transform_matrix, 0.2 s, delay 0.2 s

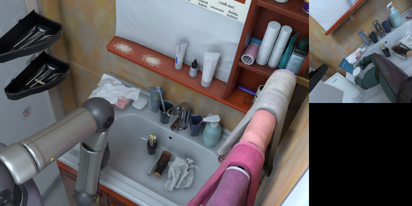R 419 220 204, 7 96 -27, 100 -8 -3, 29, tips 15 25 124, 24 69 125, 6 69 125, -10 43 56, -22 41 51. Camera 113 -543 1542, 37 47 -80, 82 -57 4
matrix: 0.055 0.996 0.068 0.419 0.269 -0.080 0.960 0.220 0.962 -0.034 -0.272 0.204; gripper: 0.029; thumb: 0.015 0.025 0.124; index: 0.024 0.069 0.125; middle: 0.006 0.069 0.125; ring: -0.010 0.043 0.056; little: -0.022 0.041 0.051

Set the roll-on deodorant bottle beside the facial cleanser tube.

matrix: 0.038 0.997 0.067 0.411 0.263 -0.075 0.962 0.219 0.964 -0.019 -0.265 0.192; gripper: 0.014; thumb: 0.016 0.041 0.120; index: 0.023 0.061 0.123; middle: 0.006 0.062 0.122; little: -0.021 0.041 0.051
